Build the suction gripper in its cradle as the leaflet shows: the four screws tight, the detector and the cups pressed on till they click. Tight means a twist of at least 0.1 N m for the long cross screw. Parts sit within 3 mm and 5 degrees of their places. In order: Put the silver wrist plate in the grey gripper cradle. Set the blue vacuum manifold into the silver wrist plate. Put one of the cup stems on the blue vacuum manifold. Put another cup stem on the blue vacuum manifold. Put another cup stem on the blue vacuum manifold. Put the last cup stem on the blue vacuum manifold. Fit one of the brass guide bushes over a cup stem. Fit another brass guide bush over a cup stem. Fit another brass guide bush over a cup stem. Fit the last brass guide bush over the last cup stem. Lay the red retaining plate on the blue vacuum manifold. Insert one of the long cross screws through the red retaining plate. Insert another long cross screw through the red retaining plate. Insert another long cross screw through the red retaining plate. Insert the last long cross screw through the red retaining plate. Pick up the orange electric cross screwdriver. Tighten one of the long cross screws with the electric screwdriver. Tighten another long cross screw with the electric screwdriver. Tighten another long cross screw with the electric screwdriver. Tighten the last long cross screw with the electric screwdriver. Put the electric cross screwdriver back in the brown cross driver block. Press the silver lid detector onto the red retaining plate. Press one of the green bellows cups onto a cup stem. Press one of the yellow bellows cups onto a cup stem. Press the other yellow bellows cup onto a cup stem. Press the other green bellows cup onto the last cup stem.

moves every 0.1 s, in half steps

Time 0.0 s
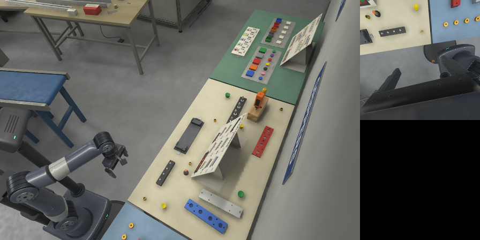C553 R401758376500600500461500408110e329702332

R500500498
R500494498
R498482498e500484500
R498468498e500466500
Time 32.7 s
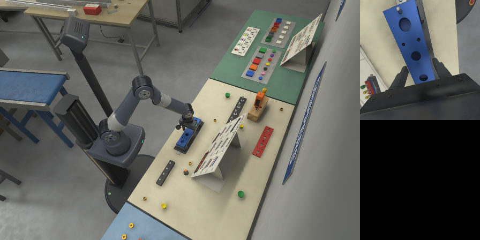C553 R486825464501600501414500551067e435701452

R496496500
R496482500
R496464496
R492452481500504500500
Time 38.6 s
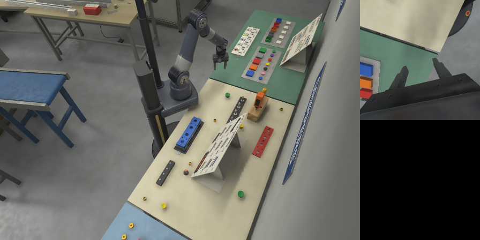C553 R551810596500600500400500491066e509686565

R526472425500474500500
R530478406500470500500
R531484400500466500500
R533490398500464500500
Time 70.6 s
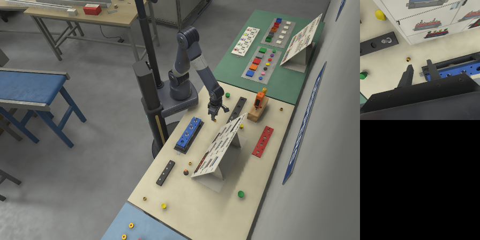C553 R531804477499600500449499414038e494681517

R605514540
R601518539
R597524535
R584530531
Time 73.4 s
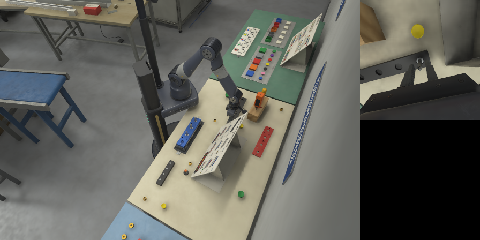C553 R560828487500600500449500414026e524696510

R498524500
R498514500
hold
hold
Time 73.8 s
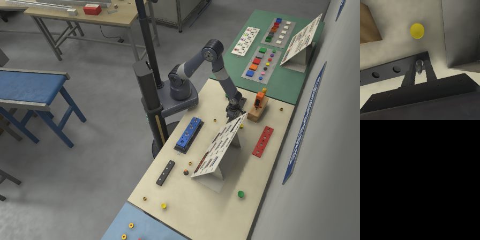C553 R560831487500600500449500414026e526698509

R500498500500500498474
hold
R500500502500500500500
hold
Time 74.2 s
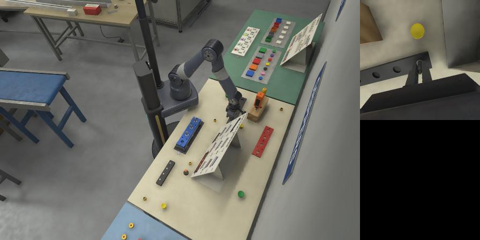C553 R560831487501600500449500414011e526698509

R498500500
R498500500
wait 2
R500486500
R498470500
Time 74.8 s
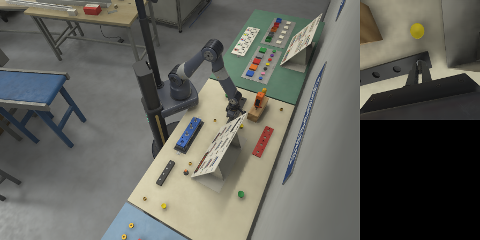C553 R560830487501600500449500414011e525698509

R485456494500508500500
R470448487500516500500
R449446476500524500500
R432450466500532500500
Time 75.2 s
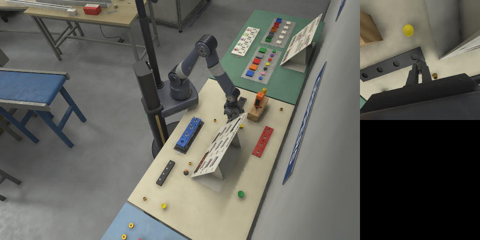C553 R554819484501600500440501420011e515691511

R421458463500536500500
R419464461500536502500
R417470461500536502500
R417472459500536502500
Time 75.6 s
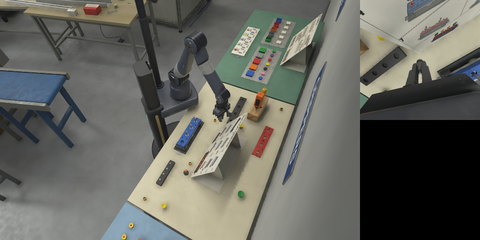C553 R537811476501600500421501439011e502685511

R415476459498536502500
R415478457498536502500
R413482458500536500500
R415484457500536500500
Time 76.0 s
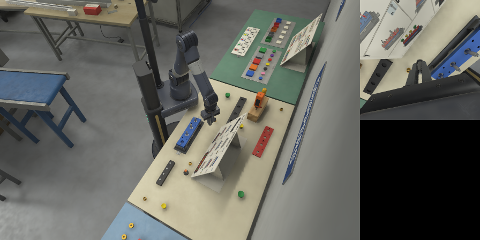C553 R518807467501600500407501463011e491682511

R415488457500536502500
R412488456498536502500
R412492456498536502500
R415496457500536502500
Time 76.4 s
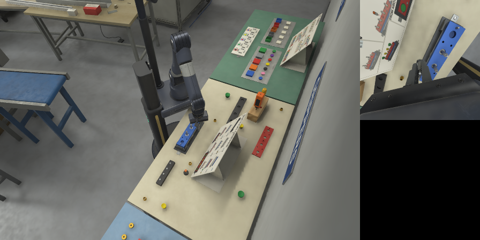C553 R502804459501600500401501485011e484681509

R412502456500536502500
R414506455498534502500
R421514461500532502500
R432522466500530500500
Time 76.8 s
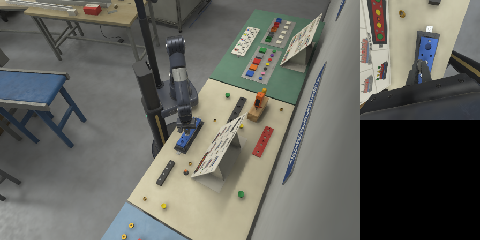C553 R483805450501600500401501511011e477683503

R449532474498524500500
R470538483498514502500
R487534493500506502500
R496526498
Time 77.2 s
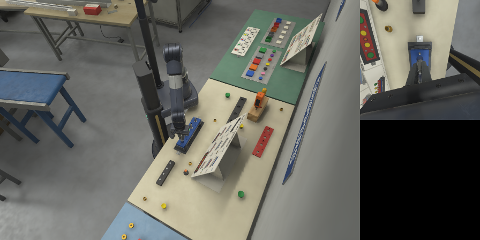C553 R474812444500600500403500526011e474687495

R500516500
R502508502
R502502502
hold
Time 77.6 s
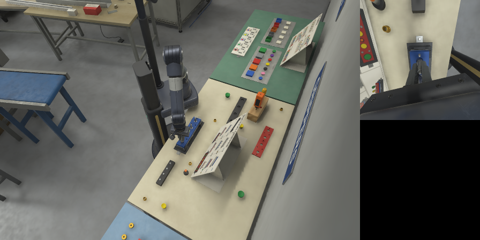C553 R474815444500600500404500526011e474689493

R500500502500502500500
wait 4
R502498500
R502498502
hold
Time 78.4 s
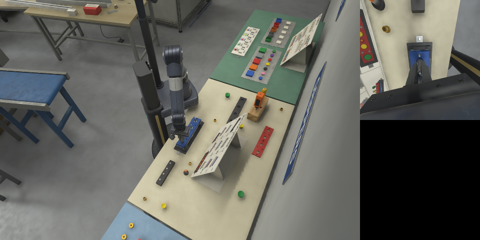C553 R474815444500600500404500527011e474689493

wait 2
R502500500
R504502500498500500500
R504504500
R502506502
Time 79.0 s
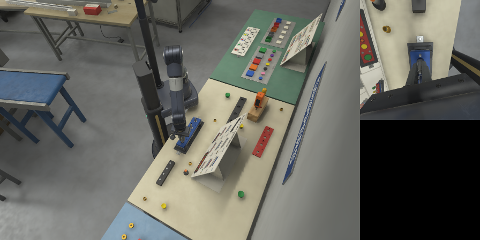C553 R474816444500600499404501527011e474689493

R500508502
R500508502
R500508500
R502512502
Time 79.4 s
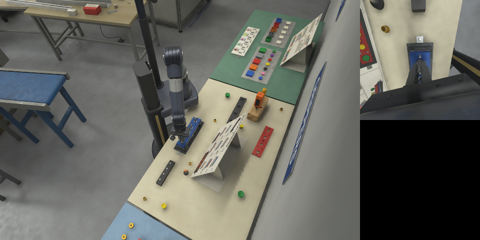C553 R474818444500600499404500527011e474689492

R502512502
R502508502
R502506502
hold
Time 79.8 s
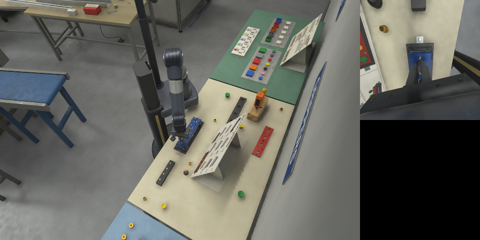C553 R474820444500600499404500527011e474691490

hold
R502500502500500500514
R502500502500500500509
hold
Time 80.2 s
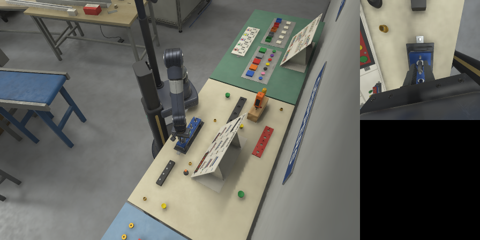C553 R474820444500600499404500527020e475691490

hold
R500496500
R500484500
R500470502
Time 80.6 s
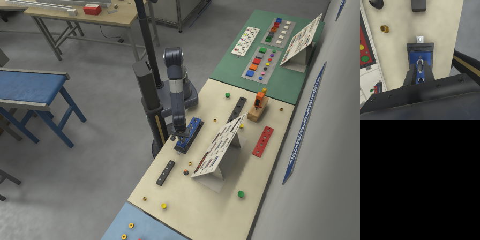C553 R474818444500600499404500527020e474690491

R500458502
R498450498500500500522
R486452479498500500500
R471462455496500500500
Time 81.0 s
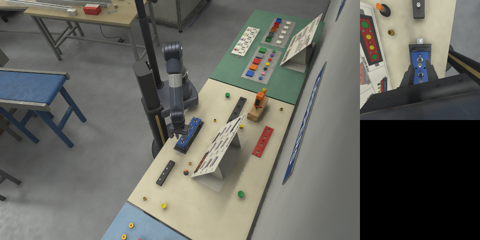C553 R472808441500600498404501527035e474686497

R454474433494500503500
R444486418492500503500
R440494412490500503500
R439498410490500503500
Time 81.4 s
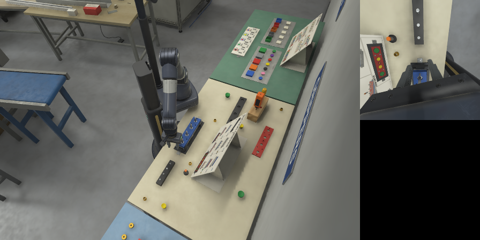C553 R460805423498600492404501527042e469690491

R437502410490500503500
R440504412490500503500
R439506410488500503500
R439508410488500503500
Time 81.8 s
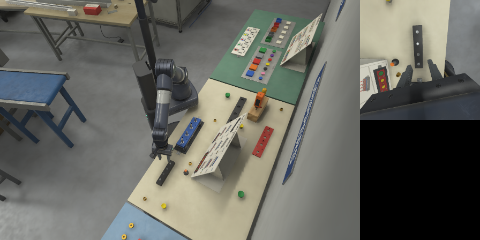C553 R446806404497599486404501527042e463698481

R439512410488500503500
R439514410490500503500
R440516412490500503500
R440518412489500505500
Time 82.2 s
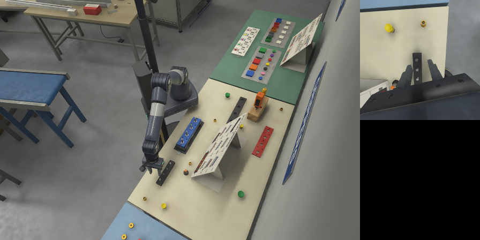C553 R433810384495598479404501527042e456711470

R442524412489500505500
R444528414488500503500
R447532422490500503500
R454534431490500503500
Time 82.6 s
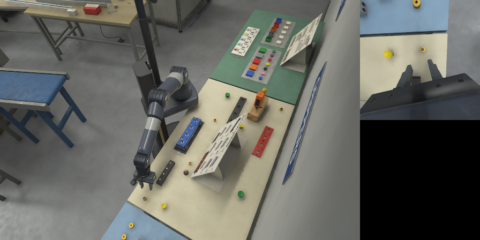C553 R421816366492596473404500527042e450731460

R464538448
R476538463494500501500
R490532479
R497524494
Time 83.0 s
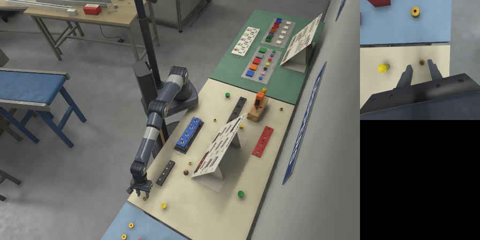C553 R416824359492595470404501527042e447748455

R500516500
R500508502
R502502502
hold
hold
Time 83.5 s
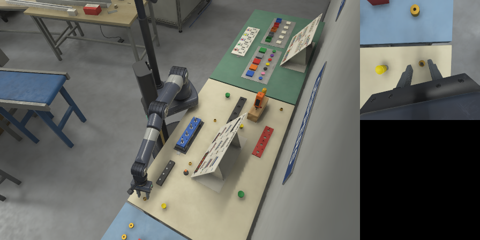C553 R416826359492595470404501527042e447750454

hold
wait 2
R500496504
hold
hold
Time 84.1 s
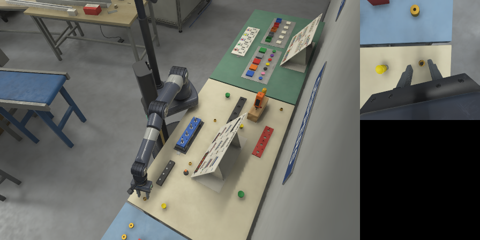C553 R416825359492595470404501527042e447750455

hold
R500510504498500502500
R499520506498500502488
R498528504
R500530502
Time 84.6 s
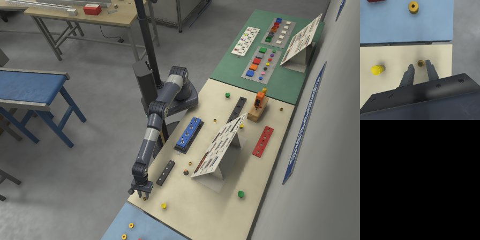C553 R416829359491595469404500527030e447750454

R500524502
R502512502
hold
hold
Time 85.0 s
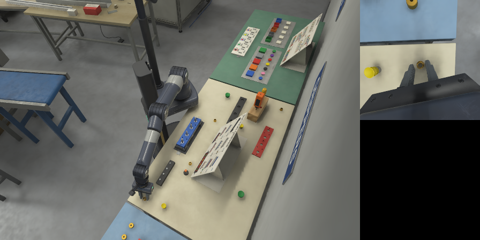C553 R416833359491595469404500527030e447753454

R500498502500500500470
hold
hold
hold
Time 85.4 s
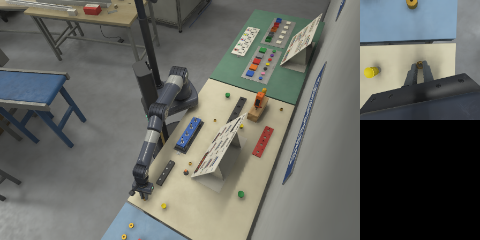C553 R416833359491595469404500527016e447753454

hold
hold
R502482504
R505464507
R517444524500506500500
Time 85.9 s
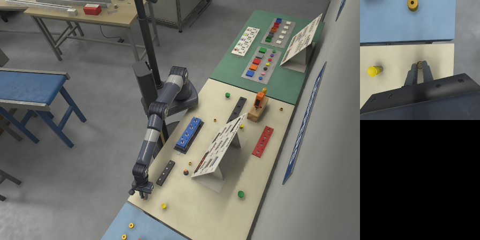C553 R416830360491595469404500527016e447750455

R529432545500510500500
R544432565500512500500
R553442578500514500500
R558450584500516500500
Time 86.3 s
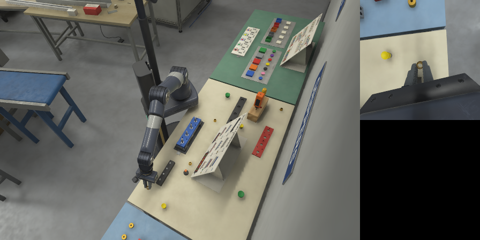C553 R424817372488594469407500536016e453724463

R558458586502516500500
R561464590502516500500
R561468590502514500500
R560472588500514500500
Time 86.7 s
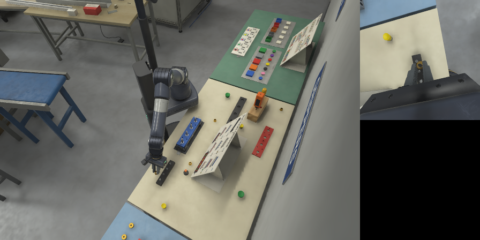C553 R435810388485594471411500545016e461704475

R561474590500516500500
R563478591502516500500
R563480590502516498500
R563482591500516498500
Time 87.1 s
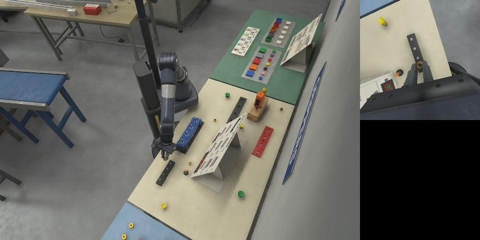C553 R450804410482594473417500556016e468692488

R563484591500516500500
R563488590502514500500
R563492590502514500500
R560498588502514500500
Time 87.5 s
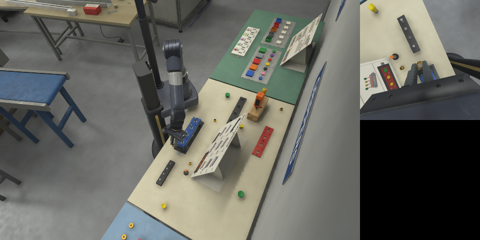C553 R463802430479594475424501565016e475684501

R555504578500514500500
R545512563500510500500
R531520547502506500500
R517526526502504500500
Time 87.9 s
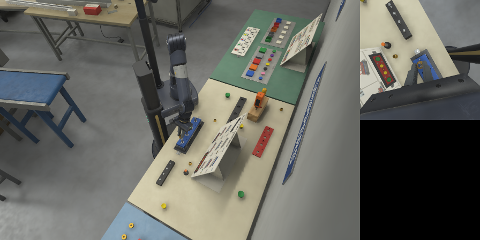C553 R472803443477594476429501570016e479682508

R507526509
R502518502
R500510500
hold
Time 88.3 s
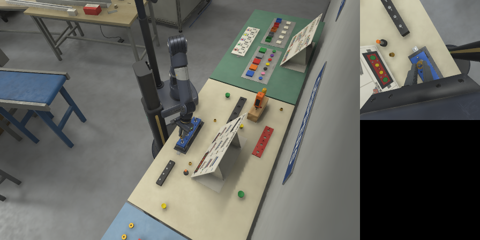C553 R474808445477594477430500571016e480683505

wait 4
R500500500
hold
hold
hold
R502500500
R504502498
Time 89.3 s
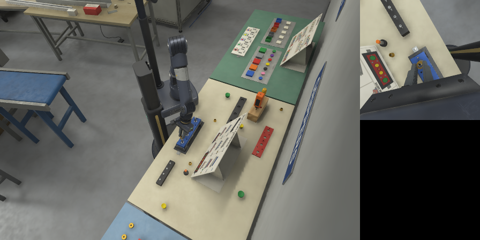C553 R474808445477594477430500571016e480683504

R502506496
R502508498500500498500
R500510500
R500510502
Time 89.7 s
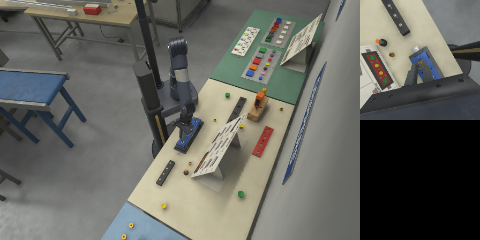C553 R474810444478595477430501571016e480684502

R500510502
R502510502
R500510502
R500510500
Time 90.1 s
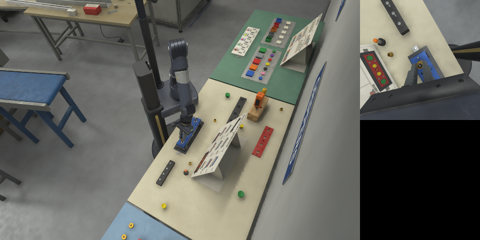C553 R474813444477595477430501571016e481685500

R500510500
R500512500
R500512502
R500510502
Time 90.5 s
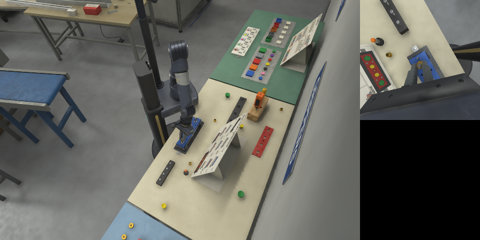C553 R474815444477595477430501571016e481686498

R502510502
R502510500
R500510500
R500510500
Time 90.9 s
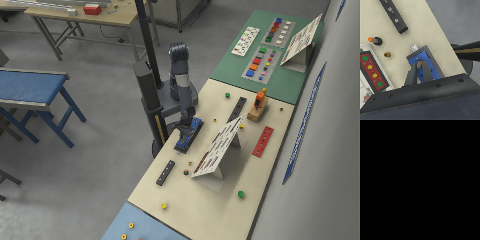C553 R474818444477595477430501571016e481687496

R500510502
R500510502
R502510502
R502512500
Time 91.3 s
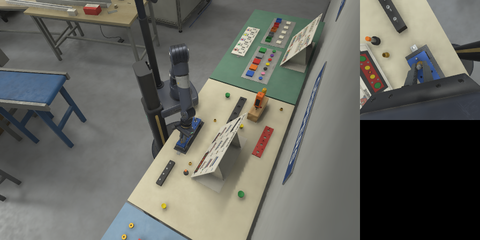C553 R474820444477595477430501571016e482689494

R502510500
hold
hold
R500500500500500500500
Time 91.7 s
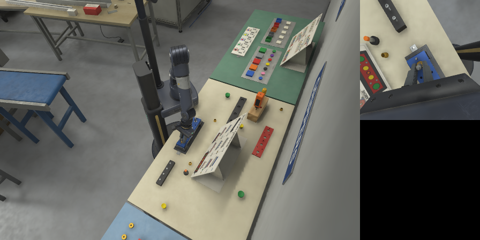C553 R474821444477595477430500571016e482689493

hold
hold
hold
R500500502500500500514
R502500502500500500508
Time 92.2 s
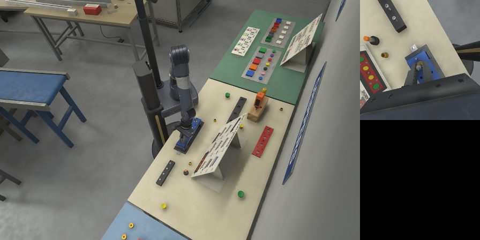C553 R474821444477595477430500572019e482689493

hold
R500498500
hold
R500486500
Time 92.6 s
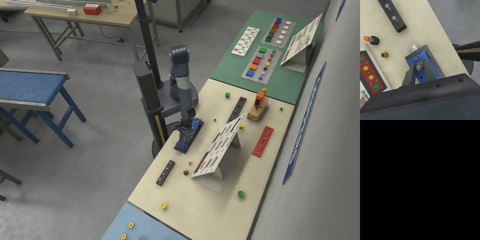C553 R474821444477595477430500572024e482689493

R502470502
R502454502
R500444502
R503450490502492498500
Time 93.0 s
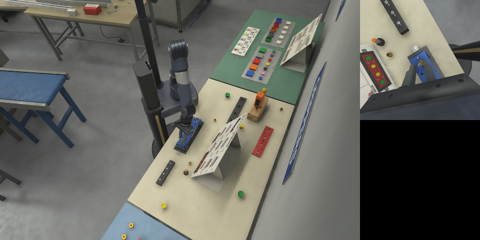C553 R474812444477595477430500571024e481685501

R509464477504480496518
R512478464506472495500
R515486456507468495500
R517496454509468495500
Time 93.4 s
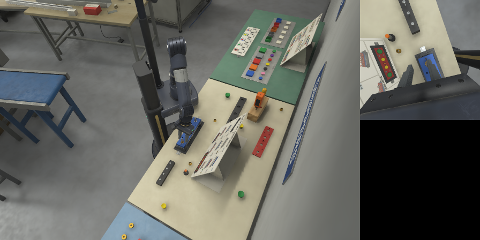C553 R476806438484596477420501560038e479684502

R517502452509466493500
R515506454509466495500
R515508454509466495500
R515512456510466497500
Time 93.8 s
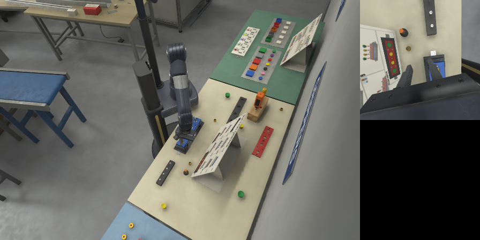C553 R480807427494598482406501535042e479688494

R513516458510466497500
R514522460510466497500
R512524462510466499500
R512530464510466499500
